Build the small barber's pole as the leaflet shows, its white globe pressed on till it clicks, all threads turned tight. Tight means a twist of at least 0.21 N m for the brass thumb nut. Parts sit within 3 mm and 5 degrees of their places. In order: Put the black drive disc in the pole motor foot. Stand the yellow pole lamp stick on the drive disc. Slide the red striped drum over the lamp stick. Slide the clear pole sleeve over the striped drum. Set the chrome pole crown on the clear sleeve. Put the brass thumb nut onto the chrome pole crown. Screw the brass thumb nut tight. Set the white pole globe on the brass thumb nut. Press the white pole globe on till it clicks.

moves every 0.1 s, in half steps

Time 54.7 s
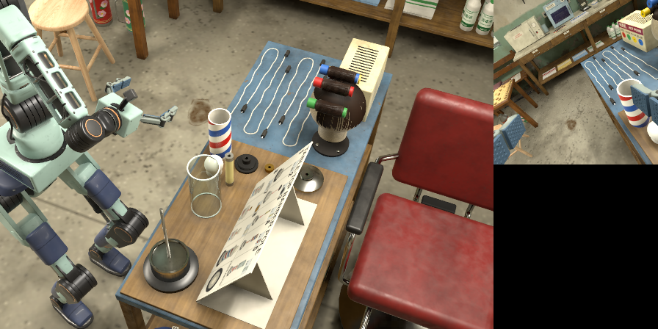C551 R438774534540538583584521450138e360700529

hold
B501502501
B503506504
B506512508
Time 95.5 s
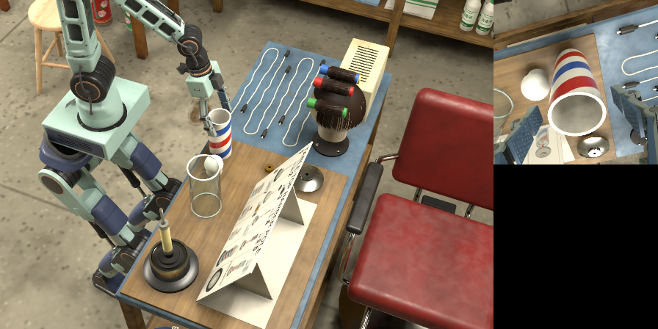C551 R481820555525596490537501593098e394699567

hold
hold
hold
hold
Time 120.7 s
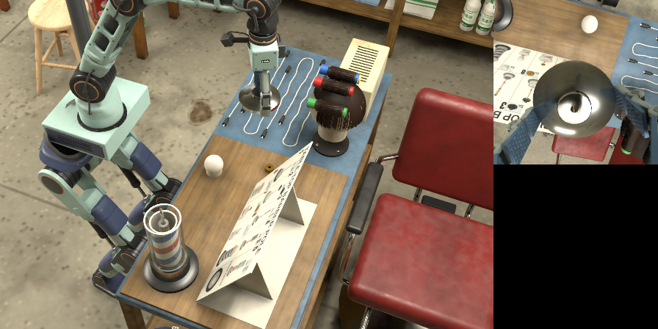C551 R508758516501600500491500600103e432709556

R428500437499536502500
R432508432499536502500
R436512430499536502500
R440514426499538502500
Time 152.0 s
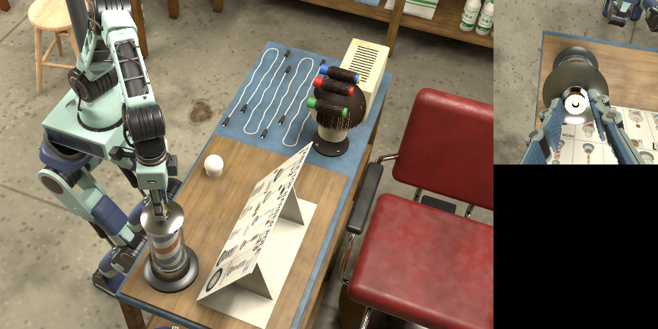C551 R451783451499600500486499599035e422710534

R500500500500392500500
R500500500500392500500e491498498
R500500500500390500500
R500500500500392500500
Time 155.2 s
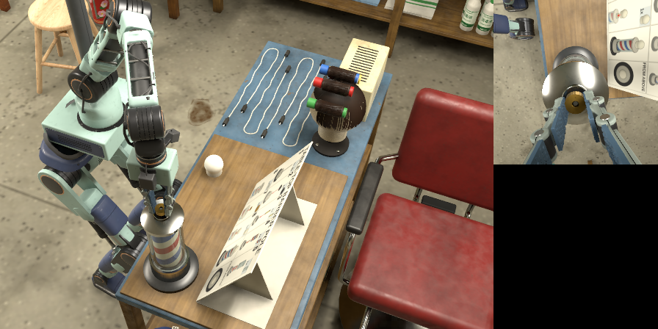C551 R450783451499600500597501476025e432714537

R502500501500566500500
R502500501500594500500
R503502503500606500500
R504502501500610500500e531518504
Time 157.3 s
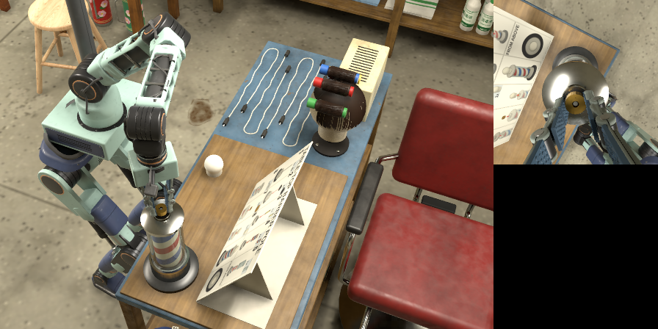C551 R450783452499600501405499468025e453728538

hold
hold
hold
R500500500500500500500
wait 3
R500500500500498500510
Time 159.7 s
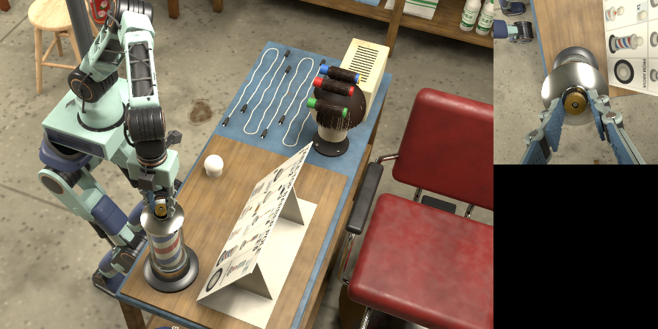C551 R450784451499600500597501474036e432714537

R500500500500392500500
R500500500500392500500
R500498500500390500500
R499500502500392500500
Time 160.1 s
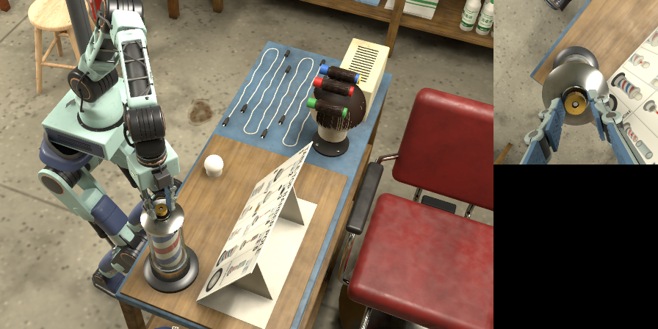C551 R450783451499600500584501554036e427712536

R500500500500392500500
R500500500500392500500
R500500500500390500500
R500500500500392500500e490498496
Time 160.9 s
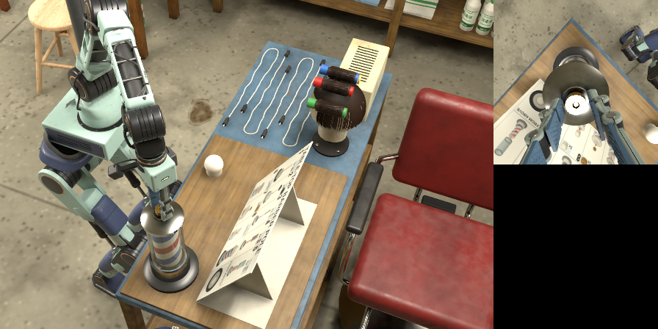C551 R450783451499600500431499573036e420710533

R500500500500390500500
R500500500500398500487
R500500500500434500500
R500500500500474500500
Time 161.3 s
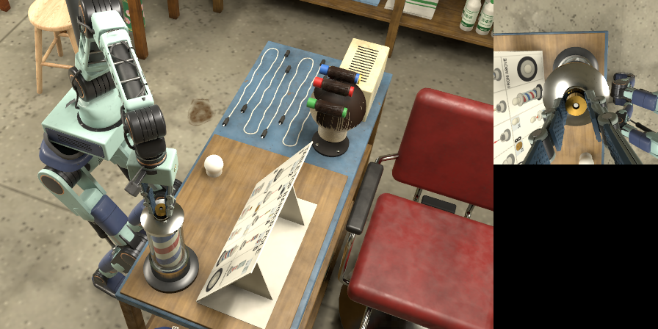C551 R450783451499600501401499511027e417710532

hold
hold
R500500500500546500500
R500500500500594500500
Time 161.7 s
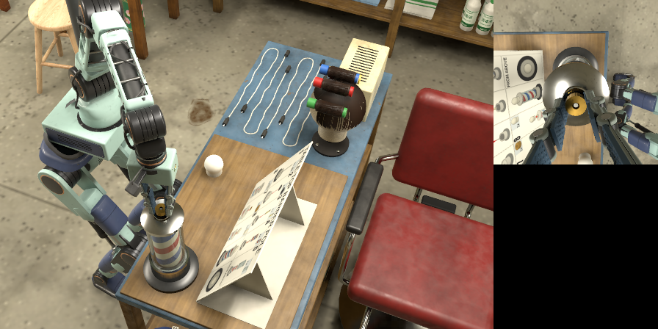C551 R450783451499600501401499513027e418710532

R502500501500610500500
R502500501500610500500e520504510
R502500501500610500500
R503500500499606502500
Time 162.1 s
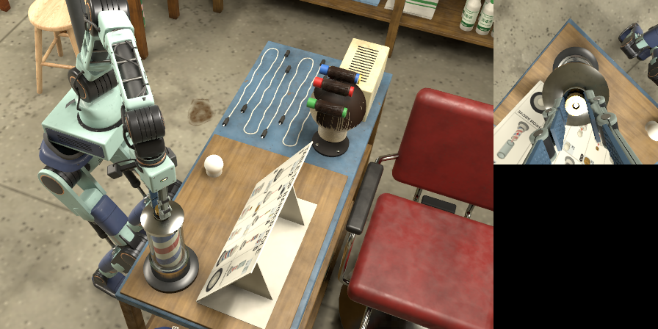C551 R450784451499600501451499587027e421710534

R503500500500578500500
R503500500500552500500
R501500498500540500500
R503500500500536500500
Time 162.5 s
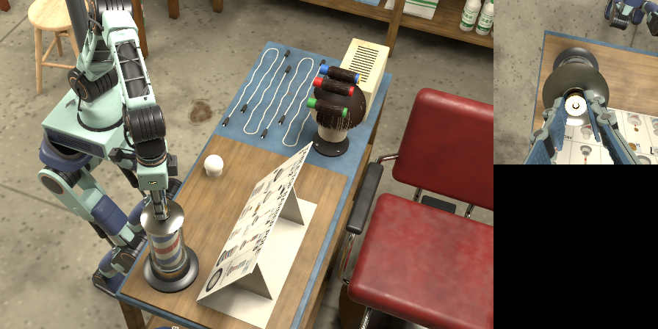C551 R450784451499600500496499600027e423711534

R503500500500536500500
R503500500498542499500
R501500498498568499500
R501500498500594500500
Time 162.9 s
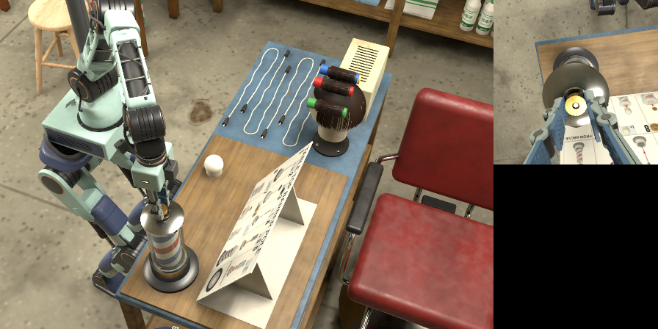C551 R450784451499600500533500594027e424711535

R501500498500606500500
R501500498500604500500e523506507
R501500498498580499500
R501500498498554499500
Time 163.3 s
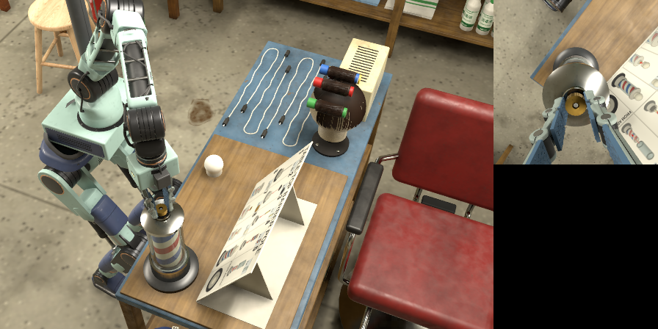C551 R450784452499600500587501549027e429712536

R501500498500540500500
R501500498500536500500
R501500498500536500500
R501500498500542500500
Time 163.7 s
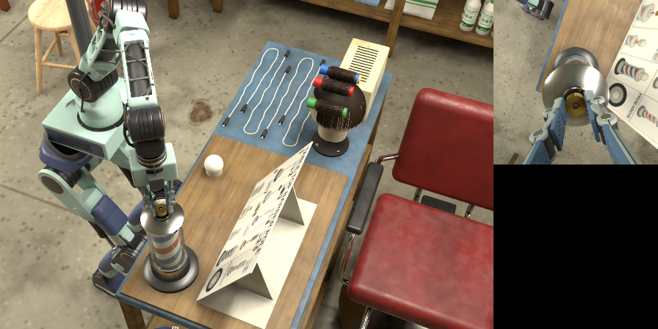C551 R450784452499600501598501521027e430713536

R501500498500566500500
R501500498498594499500e523512507
R501500498498606499500
R501502498500610500500
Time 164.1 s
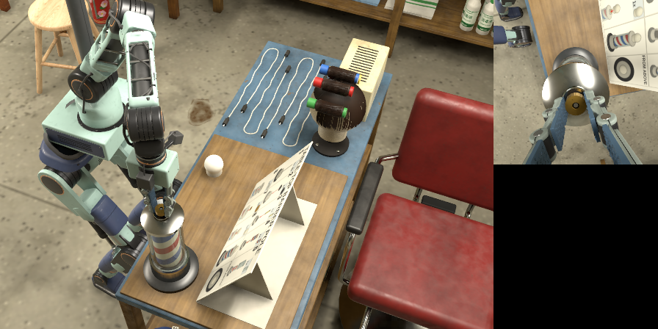C551 R450784452499600500595501468027e434715538

R501502498500610500500
R501502498499606502500
R501502498499580502500
R501502498500550500500
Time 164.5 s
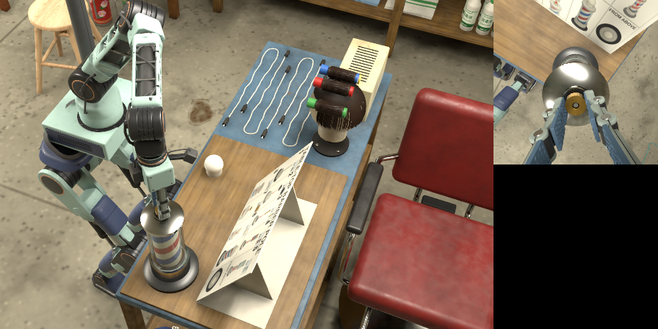C551 R450784451499600500539500408027e439718538

R501502498500538500500e516510500
R501502498500538500500
R501502498500538500500
R501502498500540500500
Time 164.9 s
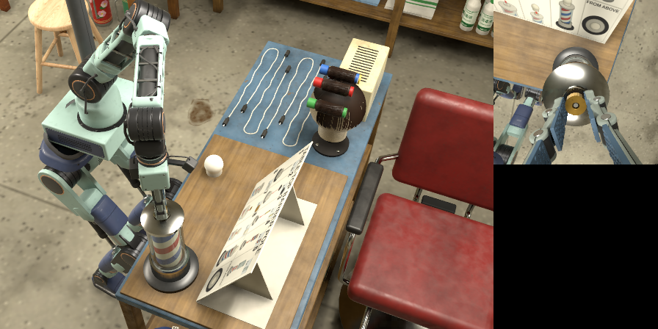C551 R450784451499600500511500401027e442719538

R501502498500566500500
R501502498500594500500
R501502498500606500500e534526501
R501502498500612500500
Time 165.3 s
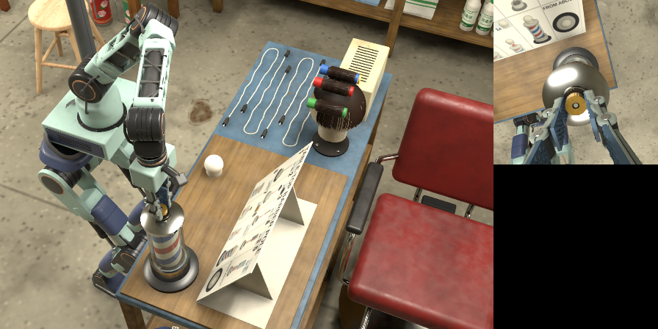C551 R450784451499600501449500414027e447723538

R500502500500610500500
R500502500500600500500
R502502501499562502500
R502502501500524500500
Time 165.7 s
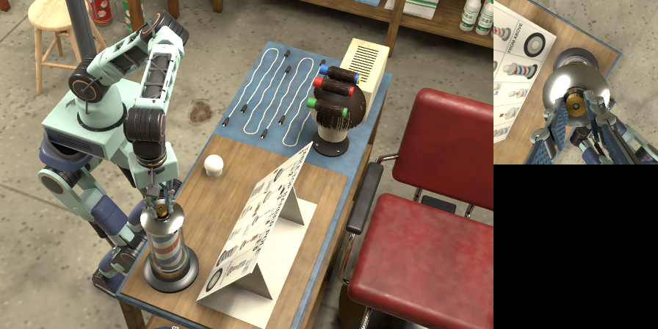C551 R450783451499600500407500463025e452727538

R502502501500504500500
hold
R502502501500498500510
R502500501
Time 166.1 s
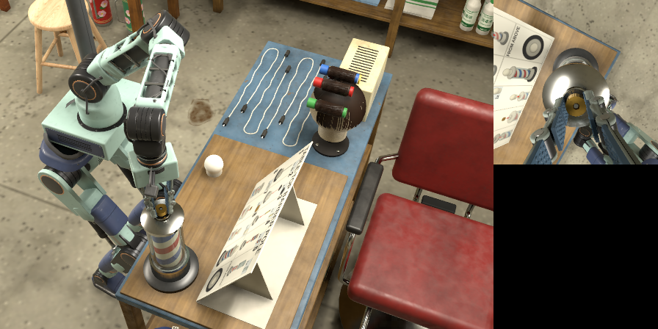C551 R450784451499600500405499468027e452728538

R502500501502488501500e501504498
R497498500502452501500
R498500499500416500500
R498498499500402500500
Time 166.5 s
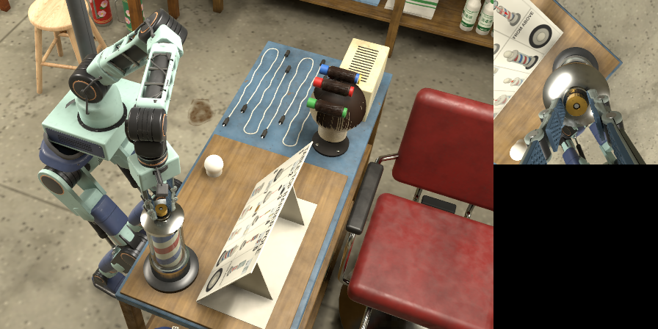C551 R451784451499600500422499437036e450726538

R500498500500400500500
R500500500500398500500e476478503
R499500502500398500500
R500500500500398500500
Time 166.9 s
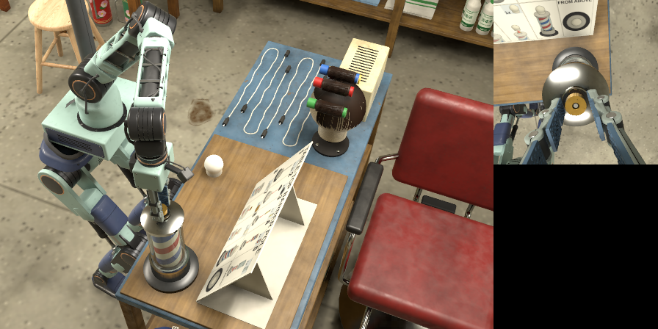C551 R451784451499600500487500401036e444721539

R498498499500398500500
R500498500500398500500
R500500500500398500500e476486497
R500500500500400500500
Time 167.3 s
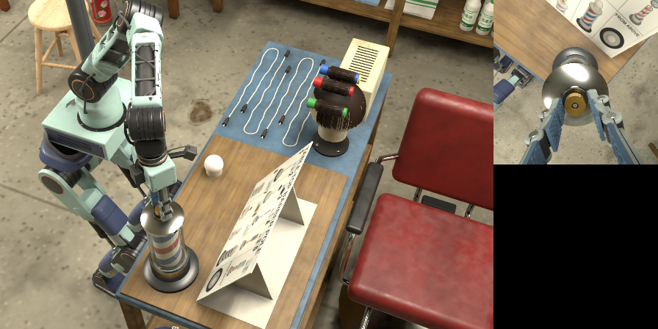C551 R451783451499600500553500415036e438716538

R500500500500398500500
R500500500500398500500
R500500500500398500500
R500500500500400500500
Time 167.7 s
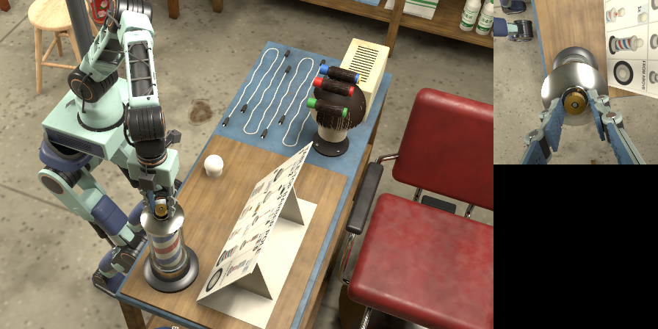C551 R451784451499600500597501476036e432714537

R500500500500406500481
R500498500500438500500
R500500500500476500500
hold
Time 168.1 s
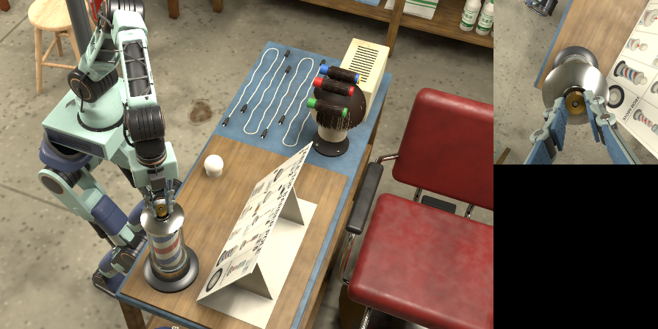C551 R450783451499600500595501533026e429712536

hold
hold
hold
R502502501500546500500e519508503
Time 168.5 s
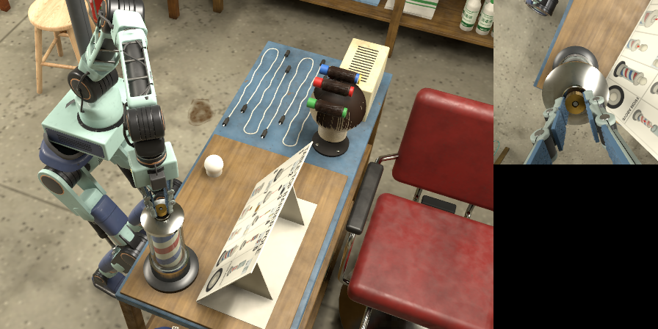C551 R450783451499600500594501533025e429712536

R502502501500592500500
R502502501500608500500
R502502501501612498500
R502502501501612498500
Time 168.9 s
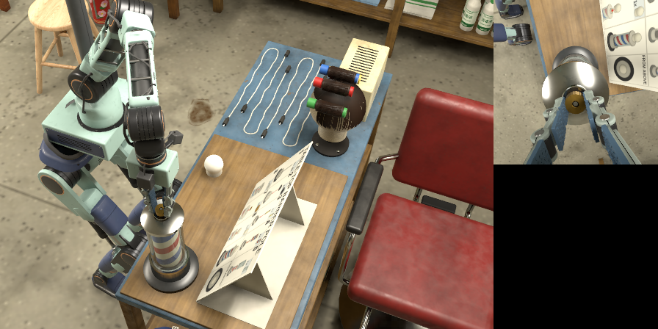C551 R450783451499600500591501459025e434715537

R502502501500608500500e531516504
R503502500500592500500
R503502500500574500500
R503502500500566500500
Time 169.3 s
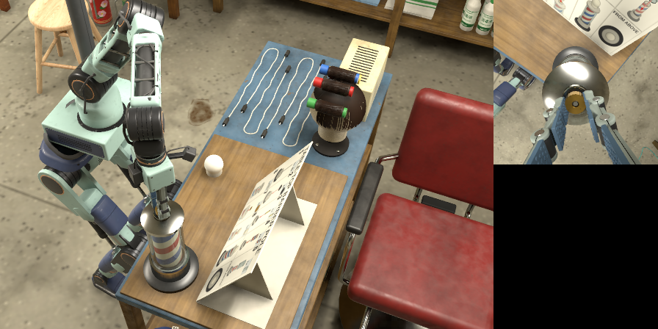C551 R450783451499600500544501410025e439717538

R503502500500562500500
R503502500500562500500
R503502500500562500500
R504502498500562500500e523516501
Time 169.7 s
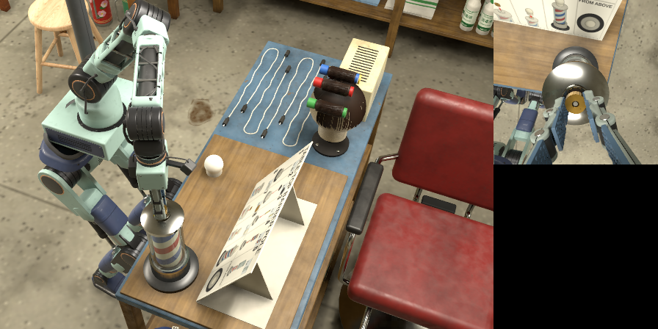C551 R450783451499600500499500400025e442719538

R504502498500562500500
R504502498500562500500
R504502498498562499500
R504502498498562499500
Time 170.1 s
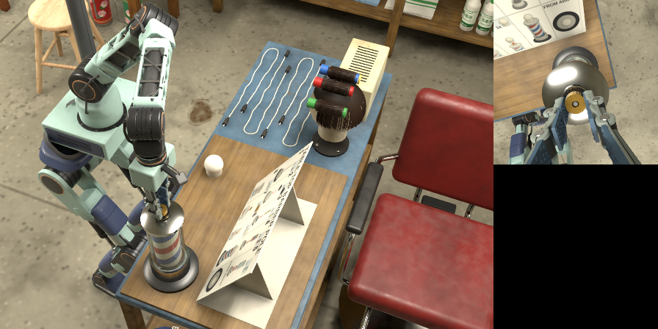C551 R450783452499600500454500411025e446722538

R504502498500562500500
R504502498500562500500e523520499
R504502498500562500500
R504502498498562499500
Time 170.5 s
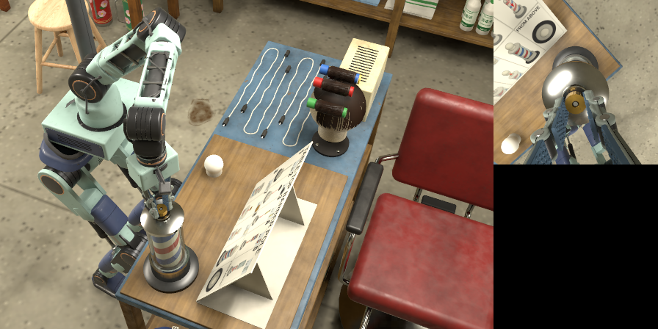C551 R450783452499600501419500442025e450726538

R503502497498558499500
R503502497500538500500
R501500498500490500500
hold
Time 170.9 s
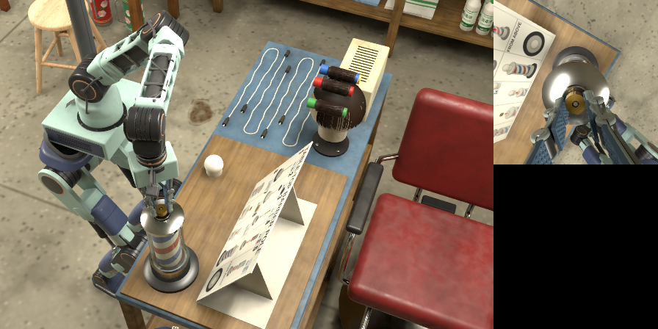C551 R450783452499600501408499460025e451727538

hold
hold
hold
R501502498500498500511
R500504500500490500500
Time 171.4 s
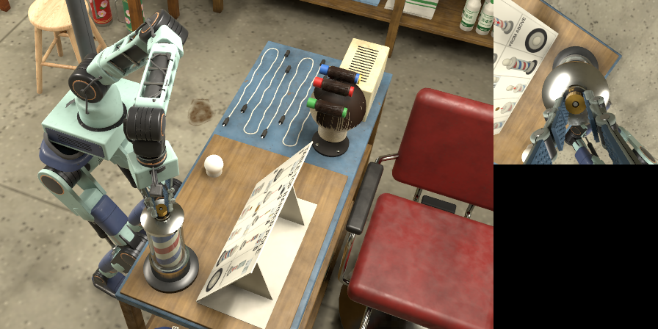C551 R450783452499600501410499456028e451727538

R500504500500456500500
R500500500498420499500
R498498499498404499500
R500498500500408500481e479482500
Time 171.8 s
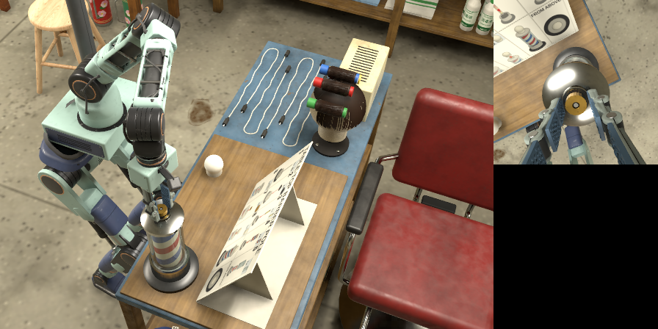C551 R450784452499600500450500413036e447723539

R500498500500440500500
R500500500500476500500
hold
hold
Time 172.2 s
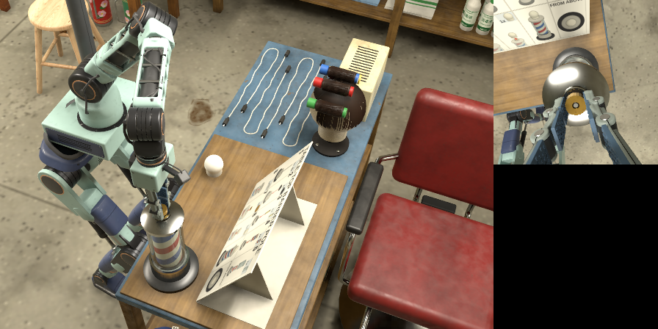C551 R450784451499600500467500405025e445721539

hold
hold
R499500502500510500500
R499500502500518500500
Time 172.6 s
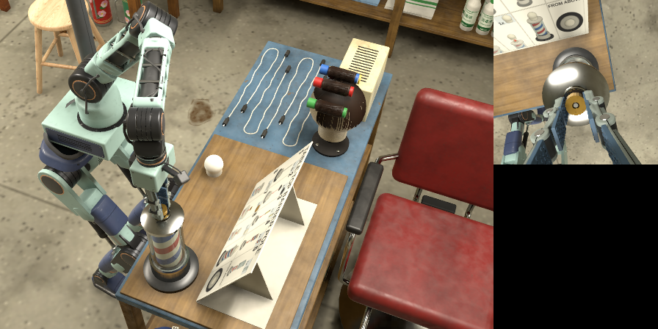C551 R450784451499600500464500407025e445722539

R499500502500514500500
hold
hold
R499500502500520500500
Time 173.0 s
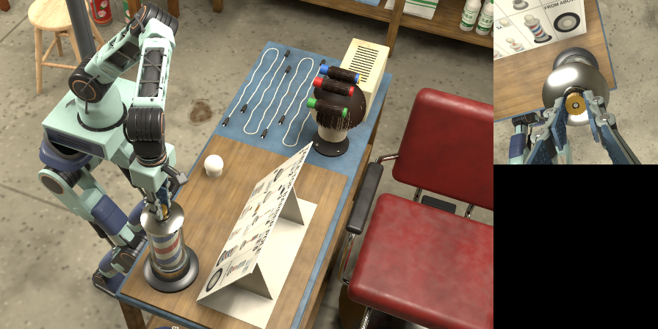C551 R450784451499600500460500408025e446722539

R499500502500534500500
R499500502500526500500
R499500502502512501500
hold
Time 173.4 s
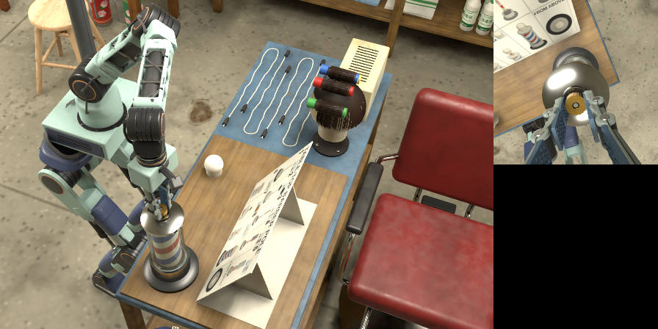C551 R450784451499600500446500416025e447723539

hold
R499500502500502500521
hold
hold
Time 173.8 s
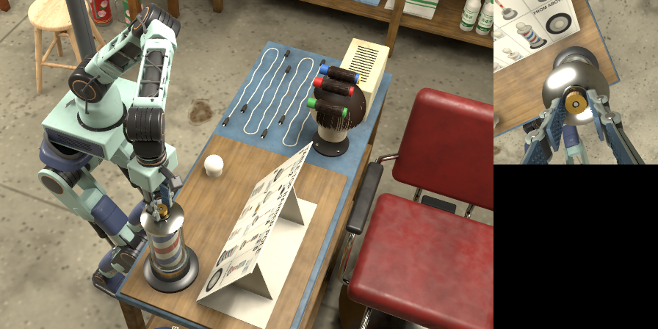C551 R450784452499600501446500416034e447723539

R501500498
hold
hold
R501498498
R510490495500494500500
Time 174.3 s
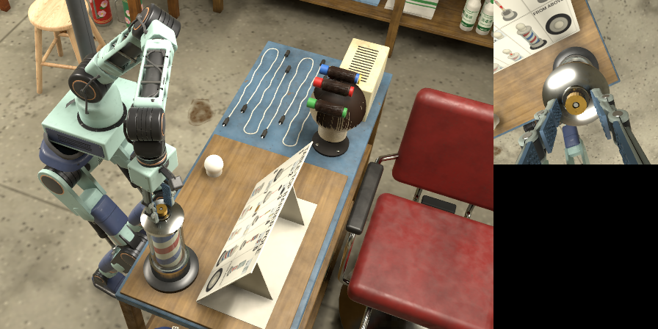C551 R450783451499600501445500416046e447723538

R519478490500484500500
R535464491502468501500
R551458494502452504500
R557468505502442504500
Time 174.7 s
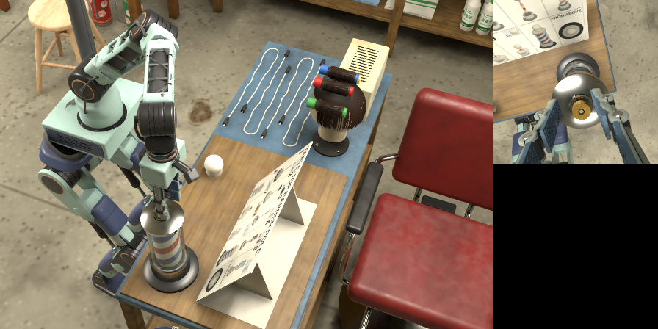C551 R458776450497600501466500406046e446724534

R555484519502438504540
R546496530500434503500
R538506536499434504500e508490539
R531514541499434504500e507486549
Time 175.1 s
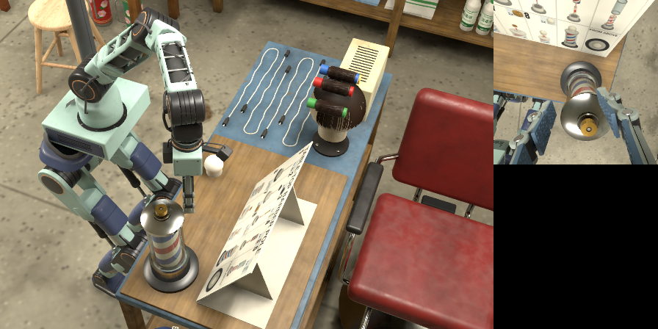C551 R467775454494600500508500400061e447723538

R527518542499436504500
R520522541499434504500
R518522540499434504500
R517524539496436505500
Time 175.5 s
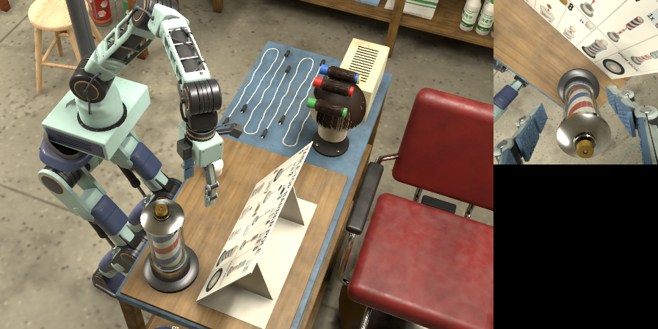C551 R472779463492600495555501417086e445718549

R515526540496436505500
R512526540497436503500
R511528539496434502500
R509528538496434502500
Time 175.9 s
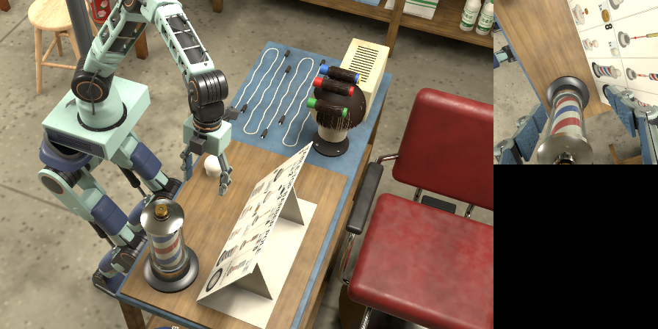C551 R476786473494599488591501459086e438712558

R510528540496436502500
R508530539494436500500
R507530541494436500500e449476519
R505530539496436499500e450480512
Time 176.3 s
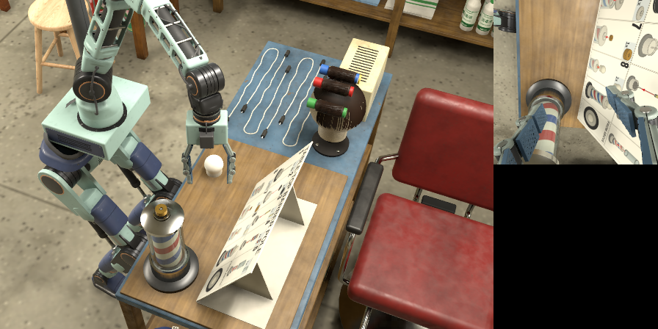C551 R478792482500598483600501508086e427706563

R507530538496436499500
R504532541496434499500
R504532541497434497500
R503532540497436497500
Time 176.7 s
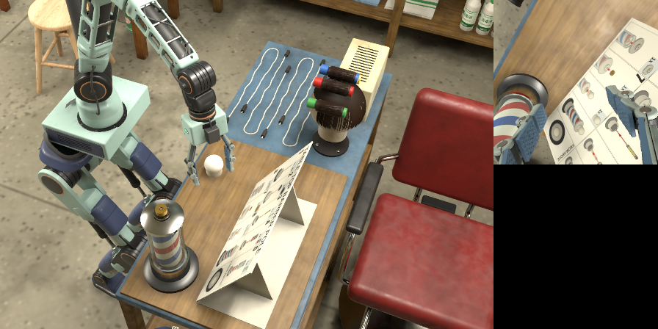C551 R479800490510598483583501555086e415702563

R501532541497436497500
R500532543498436496500
R500534543498434496500
R499534544497434495500
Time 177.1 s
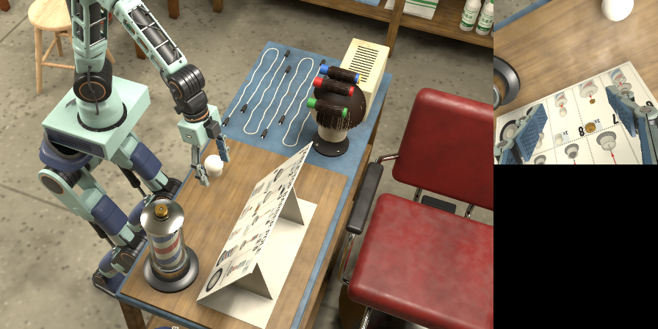C551 R479807500520597488547501588086e407700562

R499536547498434496500
R496536547500434494500
R495538549500434494500
R492536549500434494500
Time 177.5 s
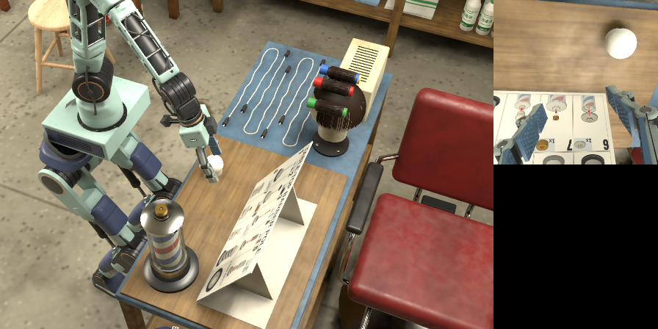C551 R478815510528596500499500600086e405700561

R489538552501434496500
R487540558503434497500
R485540559503434497500
R481538558502440494500
